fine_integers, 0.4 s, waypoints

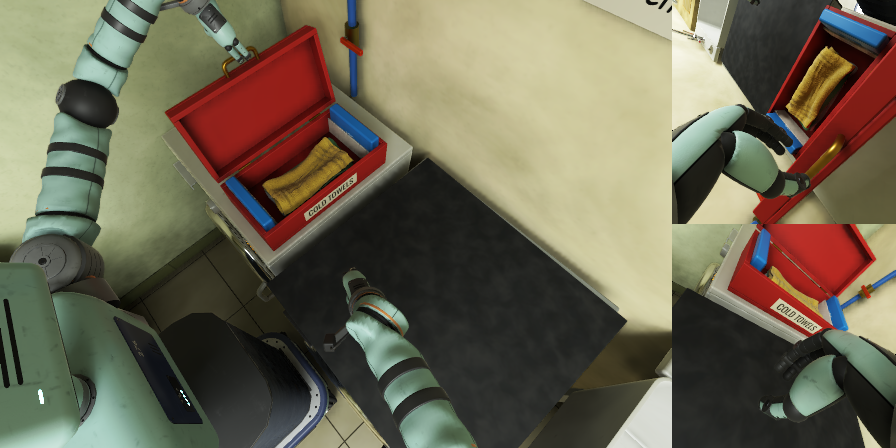R 430 -86 992, 0 0 -100, 46 89 0, 30, tips 13 18 105, 18 60 105, 3 61 105. L 568 448 1199, 31 37 -87, -13 93 35, 34, tips 13 -16 105, 18 -63 105, 4 -63 105. Base. Camera 322 -225 1693, 24 37 -90, 75 -66 -7
43037,-8608,99168,-7472,-30498,-3,3025,1287,1778,10451,1778,6047,10508,305,6079,10532,56776,44790,119860,-938,27494,5345,3383,1259,-1619,10468,1778,-6264,10512,360,-6260,10540,0,0,0

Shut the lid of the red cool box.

42952,-8630,99186,-7321,-30521,-29,2965,1297,1710,10445,1772,6120,10582,302,6085,10528,56757,45072,119660,-954,27481,5403,3452,1260,-1629,10469,1765,-6361,10482,363,-6320,10557,5,76,-2
